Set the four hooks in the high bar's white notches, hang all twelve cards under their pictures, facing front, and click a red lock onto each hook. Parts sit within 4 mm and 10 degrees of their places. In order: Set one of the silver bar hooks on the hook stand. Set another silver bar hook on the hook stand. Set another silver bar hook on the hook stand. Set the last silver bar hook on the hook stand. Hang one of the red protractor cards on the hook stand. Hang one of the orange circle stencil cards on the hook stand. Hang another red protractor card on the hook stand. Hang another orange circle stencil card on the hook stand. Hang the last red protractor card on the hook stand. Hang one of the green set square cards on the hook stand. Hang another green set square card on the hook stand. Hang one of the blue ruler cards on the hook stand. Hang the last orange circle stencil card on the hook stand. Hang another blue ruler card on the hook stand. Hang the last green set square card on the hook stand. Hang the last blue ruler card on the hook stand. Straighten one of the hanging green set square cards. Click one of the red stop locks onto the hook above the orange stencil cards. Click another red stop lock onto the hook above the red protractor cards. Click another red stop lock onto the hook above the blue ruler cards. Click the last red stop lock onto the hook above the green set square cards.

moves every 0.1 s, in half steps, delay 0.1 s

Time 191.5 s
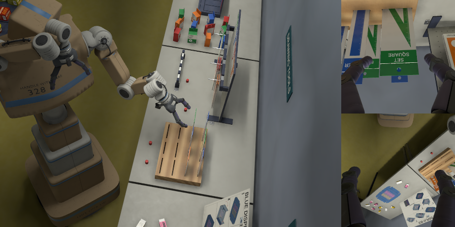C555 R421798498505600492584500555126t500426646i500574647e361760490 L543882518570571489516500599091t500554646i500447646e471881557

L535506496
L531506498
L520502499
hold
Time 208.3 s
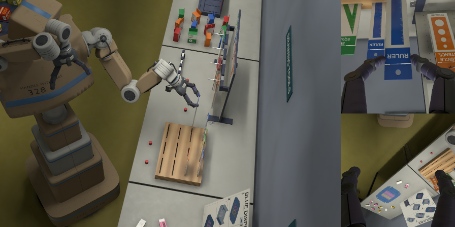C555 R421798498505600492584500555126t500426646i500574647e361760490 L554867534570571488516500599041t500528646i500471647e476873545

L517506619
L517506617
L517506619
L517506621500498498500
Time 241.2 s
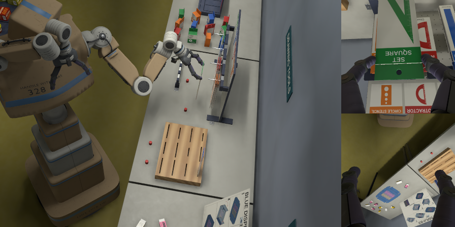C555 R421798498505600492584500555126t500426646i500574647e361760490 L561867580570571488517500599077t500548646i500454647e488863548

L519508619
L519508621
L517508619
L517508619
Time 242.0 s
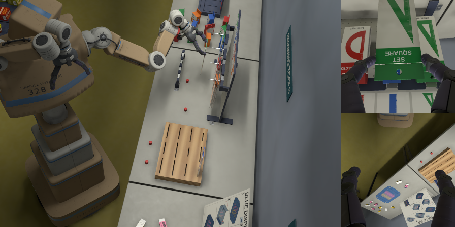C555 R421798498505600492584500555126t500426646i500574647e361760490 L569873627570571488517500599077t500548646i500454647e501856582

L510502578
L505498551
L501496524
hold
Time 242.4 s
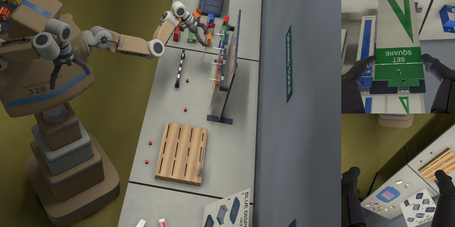C555 R421798498505600492584500555126t500426646i500574647e361760490 L572875644570570488516500599077t500548646i500454647e499854598

hold
hold
L504486502
L510478501
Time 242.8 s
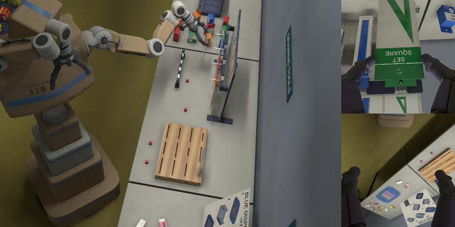C555 R421798498505600492584500555126t500426646i500574647e361760490 L572875645570570489516499599077t500548646i500454647e498854599

L518474498
L527476497
L535484496
L539490493
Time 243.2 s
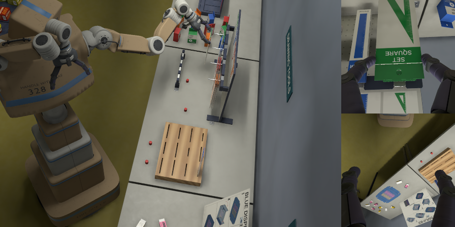C555 R421798498505600492584500555126t500426646i500574647e361760490 L577871645570571489516499599077t500548646i500454647e499852602

L543494492
L545494492
L535494494
L519496496500498498500
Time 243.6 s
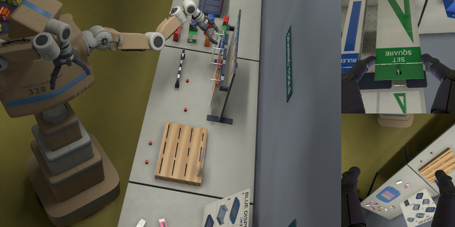C555 R421798498505600492584500555126t500426646i500574647e361760490 L586871643570571489516500599077t500548646i500454647e499848606

L506496499
hold
hold
hold
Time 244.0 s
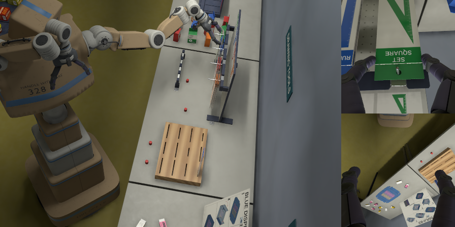C555 R421798498505600492584500555126t500426646i500574647e361760490 L589871643570570490515499599077t500548646i500454647e499846608

hold
hold
L496494498
hold
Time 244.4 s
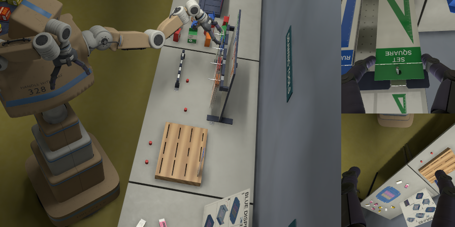C555 R421798498505600492584500555126t500426646i500574647e361760490 L589871643570570490515499599077t500548646i500454647e499846608

hold
hold
Lt500494500i500508500
Lt500499500i500500501
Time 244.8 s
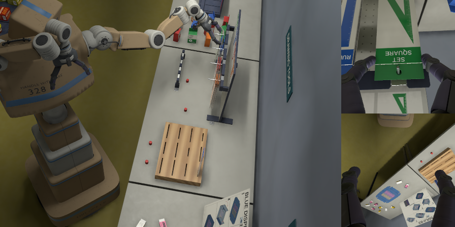C555 R421798498505600492584500555126t500426646i500574647e361760490 L590870643570570490515499599077t500548646i500454647e499846607

Lt500502500i500498500
Lt500504500i500496500
Lt500507500i500494499
hold
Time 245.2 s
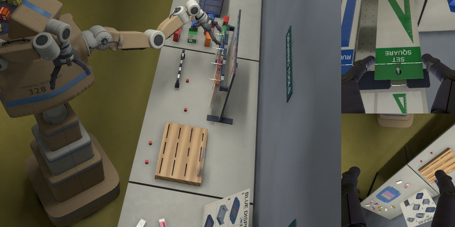C555 R421798498505600492584500555126t500426646i500574647e361760490 L590870643570570490515499599082t500550646i500452647e499846607

Lt500503500
hold
Lt500499500
hold
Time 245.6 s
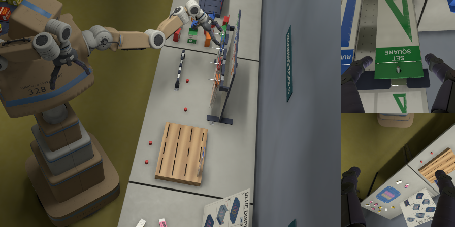C555 R421798498505600492584500555126t500426646i500574647e361760490 L590870643570570490515499599091t500555646i500447646e499846607

L490496499
L480496501
L461496503t500488500i500513500
L437496504
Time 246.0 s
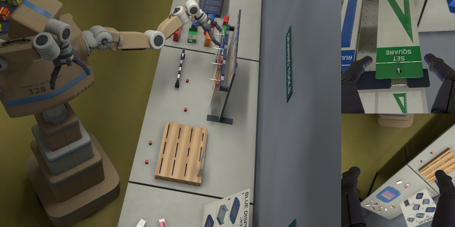C555 R421798498505600492584500555126t500426646i500574647e361760490 L588870643570570490515499599091t500554646i500447646e499847607

L427496490i500513500
L430498467t500495500i500505500
L443500438t500497500i500505500
L461502410t500496500i500505500
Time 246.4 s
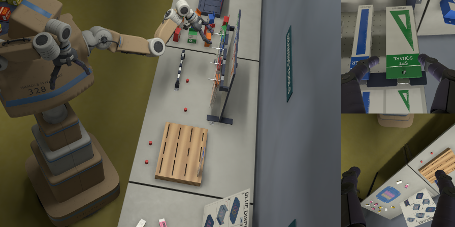C555 R421798498505600492584500555126t500426646i500574647e361760490 L575870641571570490515499599066t500542646i500460646e500853597

L474502390t500496500
L481502381t500499500i500502500
L481500379t500495499i500507499
L481500381t500499500i500501500
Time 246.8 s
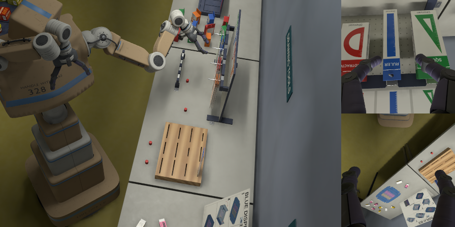C555 R421798497505600492584500555126t500426646i500574647e361760490 L570871620571570491514499599058t500538646i500464646e500858576

L481502383t500496500i500506500
L481502379t500500501i500498501
L483502381
L483502381t500501500
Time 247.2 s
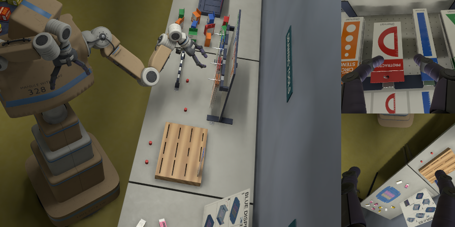C555 R421798498505600492584500555126t500426646i500574647e361760490 L566872596570570491514499599051t500535646i500468646e492864558

L481502381i500498500
L481502383498502500500
L483502383
L483502381e470530514
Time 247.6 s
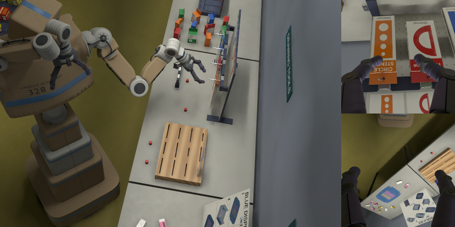C555 R421798498505600492584500555126t500426646i500574647e361760490 L563873572570570491514499599055t500536646i500465647e481873553

L483502385e483520522
L481502381e496514528
L483502381e508504531
L483502383e521494525
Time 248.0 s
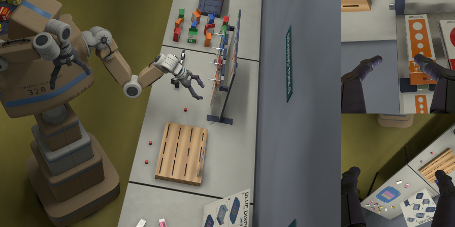C555 R421798498505600492584500555126t500426646i500574647e361760490 L560874547570570491514499599055t500536646i500465647e476878558

L483502385e530484516
L481502383e536474505
L483500381e541462493
L483500381498502502500e543456481
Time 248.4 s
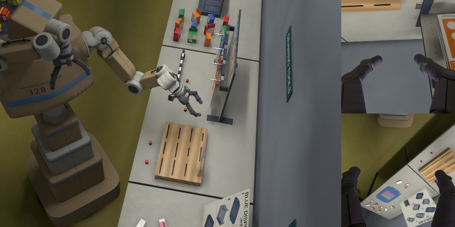C555 R421798498505600492584500555126t500426646i500574647e361760490 L557875523570570490515499599055t500536646i500465647e482876561

L482502387e540452471
L483502385
L483500383
L483500383
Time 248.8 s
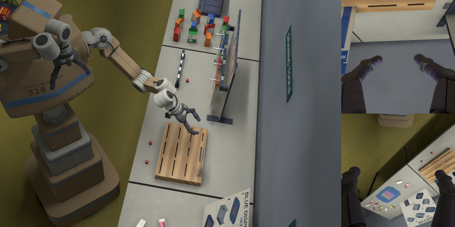C555 R421798498505600492584500555126t500426646i500574647e361760490 L554877498570571490515499599055t500536646i500465647e489866555

L484500391
L485500395
L488498418
L493494443
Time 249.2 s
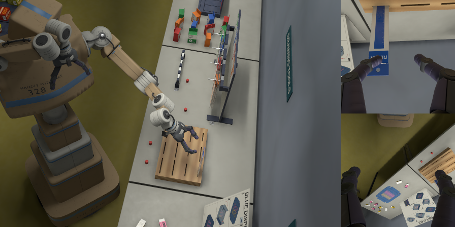C555 R421798498505600492584500555126t500426646i500574647e361760491 L550878475570571490515499599055t500536646i500465647e492853542

L498494469
hold
L498496500
hold
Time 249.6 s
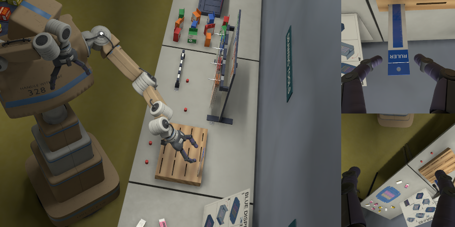C555 R421798498505600492584500555126t500426646i500574647e361760491 L550878466570571489515500599055t500536646i500465647e491847536

hold
hold
hold
L497496506
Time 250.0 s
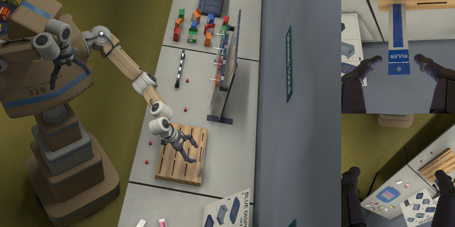C555 R421798498505600492584500555126t500426646i500574647e361760491 L550878466570571489515500599055t500536646i500465647e491847536

hold
hold
hold
L504500501
L512502498
